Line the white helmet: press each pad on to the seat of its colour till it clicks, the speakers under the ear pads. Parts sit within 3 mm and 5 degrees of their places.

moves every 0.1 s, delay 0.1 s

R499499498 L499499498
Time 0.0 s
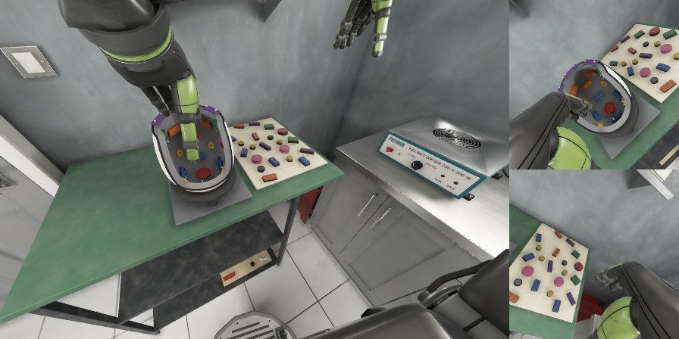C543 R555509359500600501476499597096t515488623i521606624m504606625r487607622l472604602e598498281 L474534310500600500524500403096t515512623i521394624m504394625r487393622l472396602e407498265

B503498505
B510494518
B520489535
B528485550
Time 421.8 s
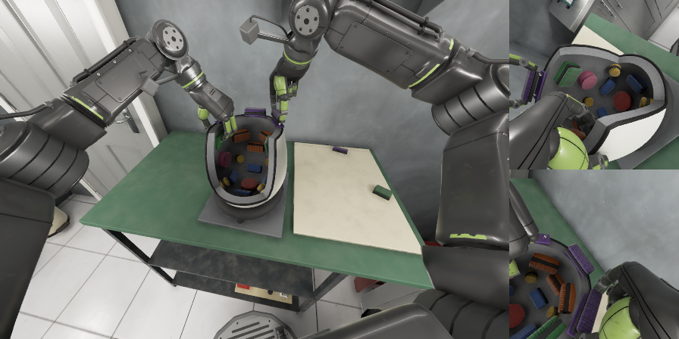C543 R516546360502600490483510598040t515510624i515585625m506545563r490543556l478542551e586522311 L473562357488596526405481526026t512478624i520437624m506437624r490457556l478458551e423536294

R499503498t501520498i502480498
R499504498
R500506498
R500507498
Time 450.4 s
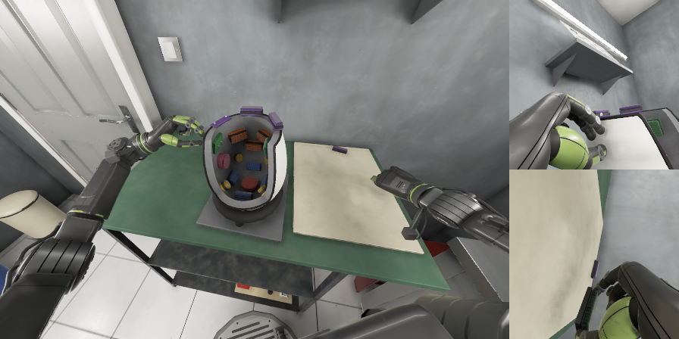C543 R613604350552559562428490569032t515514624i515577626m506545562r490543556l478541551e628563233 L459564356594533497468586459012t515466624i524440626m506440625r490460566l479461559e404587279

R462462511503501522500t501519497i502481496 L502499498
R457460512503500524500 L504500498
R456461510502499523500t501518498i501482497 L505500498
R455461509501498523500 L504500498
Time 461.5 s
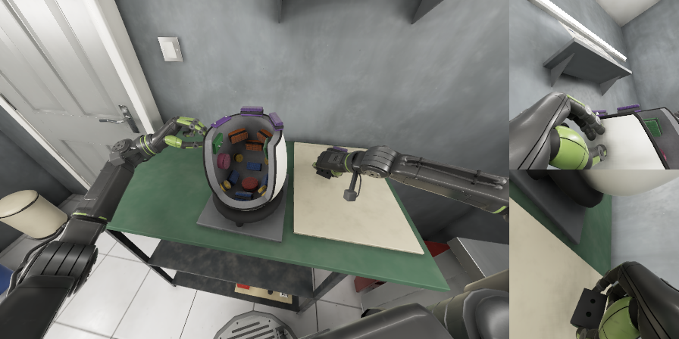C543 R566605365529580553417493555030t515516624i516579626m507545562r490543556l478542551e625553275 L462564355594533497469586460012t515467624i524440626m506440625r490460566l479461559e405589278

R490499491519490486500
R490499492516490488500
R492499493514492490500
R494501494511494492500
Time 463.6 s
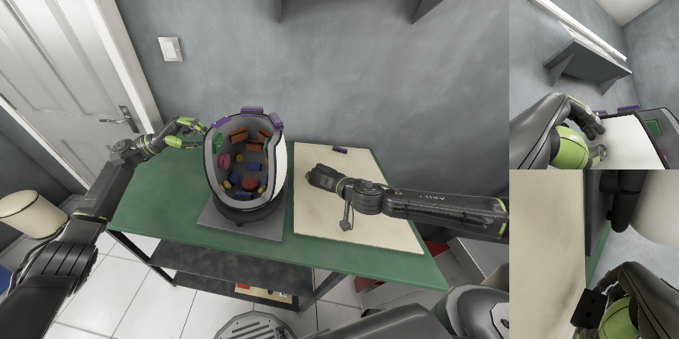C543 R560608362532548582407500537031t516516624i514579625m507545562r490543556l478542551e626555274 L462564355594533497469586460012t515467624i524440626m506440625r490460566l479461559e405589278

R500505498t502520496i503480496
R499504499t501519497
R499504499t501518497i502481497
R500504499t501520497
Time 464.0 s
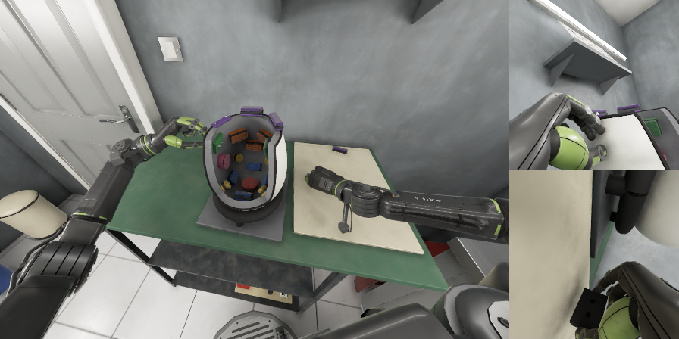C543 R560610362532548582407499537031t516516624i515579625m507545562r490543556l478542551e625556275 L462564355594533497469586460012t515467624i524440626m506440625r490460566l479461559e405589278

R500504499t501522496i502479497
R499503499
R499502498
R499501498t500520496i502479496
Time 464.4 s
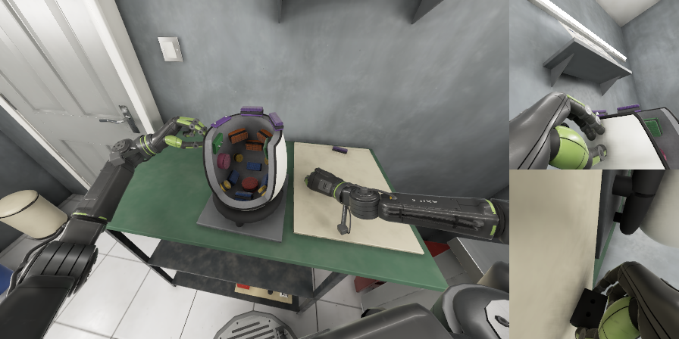C543 R560613362532548582407500537031t516516624i515579626m507545562r490543556l478542551e625556275 L462564355594533497469586460012t515467624i524440626m506440625r490460566l479461559e405589278

R500502499
R500503499i502480496
R499498499
R500498499t503518497i503482497
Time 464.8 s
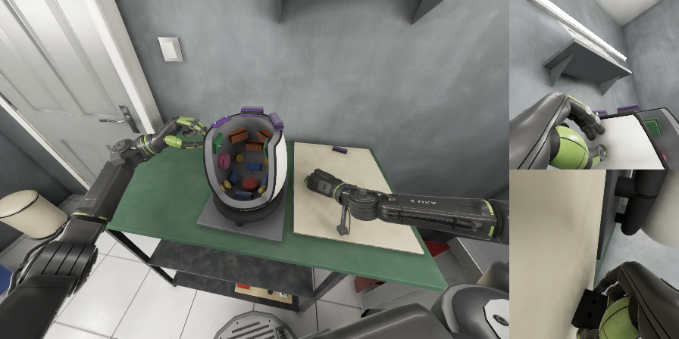C543 R560613362532548582407499537031t514516624i514579625m507545562r490543556l478542551e625557276 L462564355594533497469586460012t515467624i524440626m506440625r490460566l479461559e406589278

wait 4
Rt501515498i502485498
Rt500506500i500494500
Rt500499500i500501500
Rt500497500i500503500
Rt500495500i500505500
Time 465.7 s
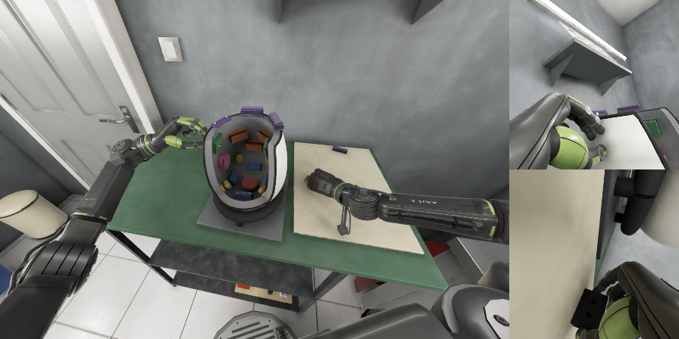C543 R560613362532548582407499537033t515514625i514581626m507545562r490543556l478542551e625557276 L462564355594533497469586460012t515467624i524440626m506440625r490460566l479461559e406589278

Rt500492500i500506500m500499505r500499502l500500502
Rt500494500i500504500m500498507r500498506l501498505
Rt500497500i500501500m500499509r500498504l501497505 Li499500500
R499497499m500500506r500497504l501498505
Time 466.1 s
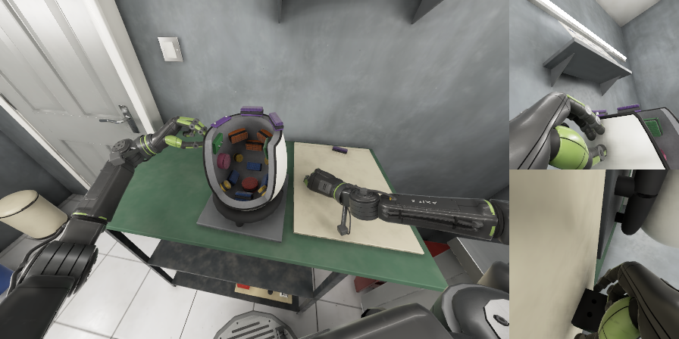C543 R560613362532548582407500537042t515507625i515587626m507543568r490541560l478541554e625557275 L462564355594533497469586460012t515467624i524440626m506440625r490460566l479461559e406589278

R499494499m500501505r500498504l500500502
R499491499l500500502
R499488499l500500502
R499486499r500501502
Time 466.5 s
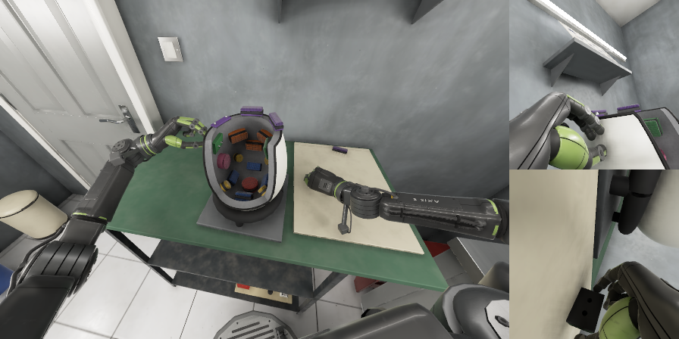C543 R560611362532548582407500537042t515507625i515586626m507544574r490539564l478540558e625556275 L462564355594533497469586460012t515467624i523440626m506440625r490460566l479461559e405589278

R499487499
R499489499
R499493499
hold
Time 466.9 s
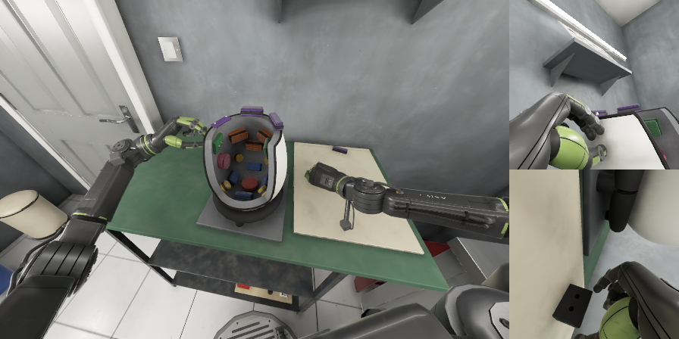C543 R560606362532548582407500537042t515507625i515586626m507544574r490540566l478540559e626555273 L462564355594533497469586460012t515467624i523440626m506440625r490460566l479461559e405589278

hold
R501496500498501502500
R501493502494503504500
R502492504490506507500
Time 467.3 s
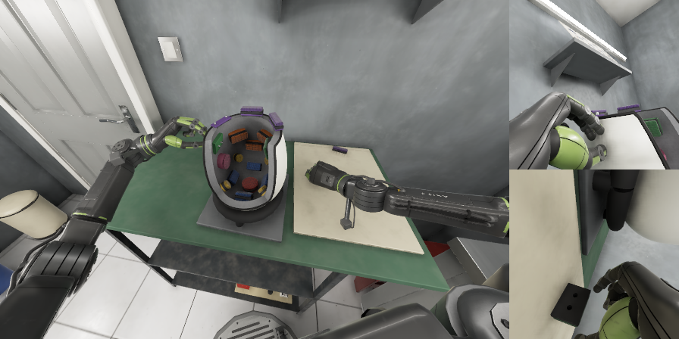C543 R561606362532551580408499538042t515507625i515586626m507544574r490540566l478540559e626555273 L462564355594533497469586460012t515467624i523440626m506440625r490460566l479461559e405589278

R502494506486508510500
R503496507482510512500 Li501500500
R503496507480511514500
R502497506479511515500
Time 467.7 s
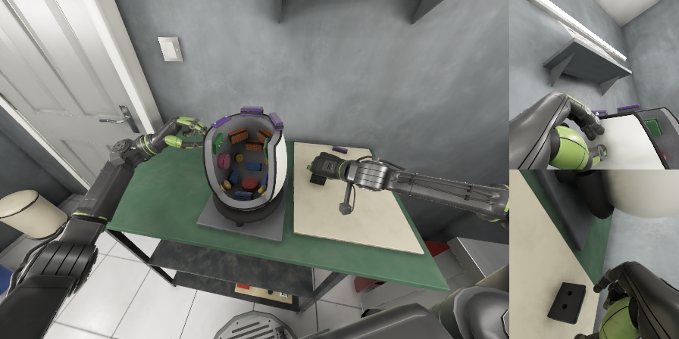C543 R562605365531572561414495550042t515507625i515586626m507544574r490540566l478540559e625554275 L462564355594533497469586460012t515467624i524440626m506440625r490460566l479461559e406589278

R502497505477510515500
R501497504475509514500
R500497503474507514500
R499497502473504515500
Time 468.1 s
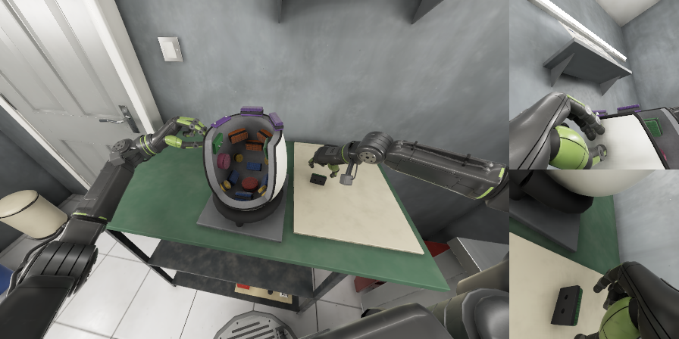C543 R563605366519594527423498564042t515507625i515586626m507544574r490540566l478540559e623553281 L462564355594533497469586460012t515467624i524440626m506440625r490460566l479461559e405589278

R499497502472502515500
R498497501473498515500
R498497499474494515500e481500528
R498498499477492514500
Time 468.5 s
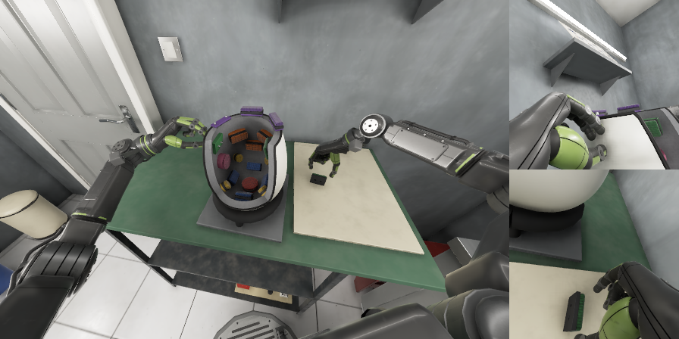C543 R562605366497599486422507562042t515507625i515586626m507544574r490540566l478540559e617553290 L462564355594533497469586460012t515467624i524440626m506440625r490460566l479461559e405589278

R499498499481490513500
R499499498484490512500
R500498499488491512500
R500500499491492510500
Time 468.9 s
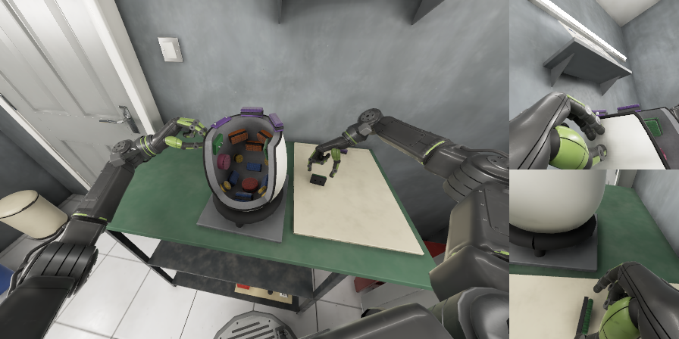C543 R561604364483589458412506547042t515507625i515586626m507544574r490540566l478540559e608556301 L462565355594533497469586460012t515467624i524440626m506440625r490460566l479461559e405589278

R500501498493494508500
R500502498496496505500
R500504499498498502500
hold
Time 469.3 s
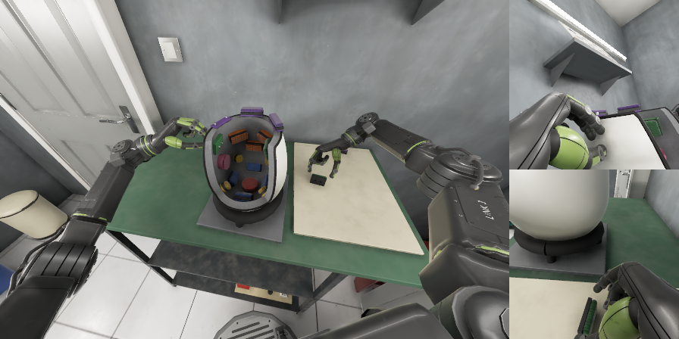C543 R561605364477583448408499540042t515507625i515586626m507544574r490540566l478540559e601559307 L462565355594533497469586460012t515467624i524440626m506440625r490460566l479461559e405589277

R499500498
hold
hold
R500501498496501504500
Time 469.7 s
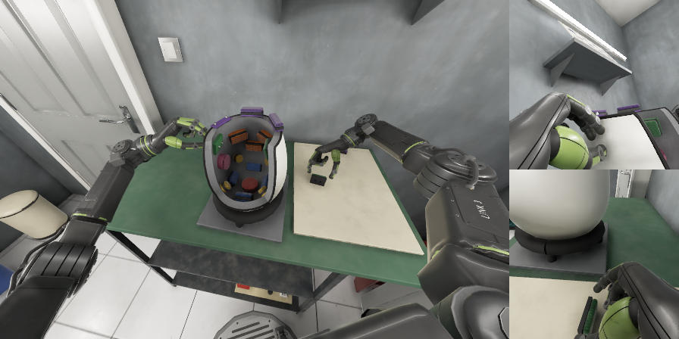C543 R561606364477582448408500539042t515507625i515586626m507544574r490540566l478540559e600560308 L462565355594533497469586460012t515467624i524440626m506440625r490460566l479461559e405589278

R500504498492501507500
R499507498493501505500
R499509498
R500509498
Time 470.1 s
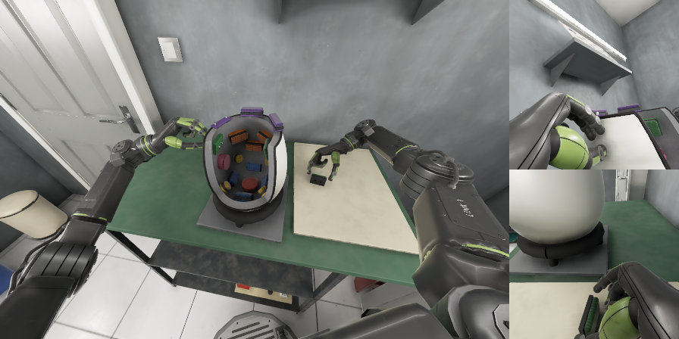C543 R561609364471575441409496541042t515507625i515586626m507544574r490540566l478540559e595563311 L462565355594533497469586460012t515467624i524440626m506440625r490460566l479461559e406589277

R499509498t500502500i500498500
R499507498t500512499i501488499m500500499r500500499l501500499
R499505498t500503500i500497500m500500501r500500501l501499500
Rt500504500i500495500
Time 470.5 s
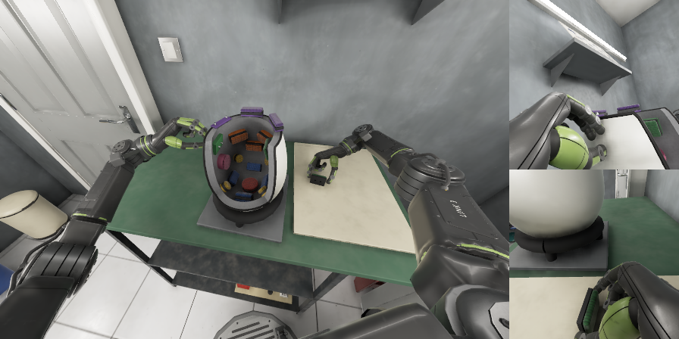C543 R561613364471575441409497541034t515513624i515580625m507544574r490540565l479540559e594565311 L462565355594533497469586460012t515467624i524440626m506440625r490460566l479461559e405589278

R499500498t500511499i501487499m499500500r500501500
Rt503534492i504465491m500500497r500500497l500501498
Rt505552480i507450478l500500497
Rm500500497r500500497
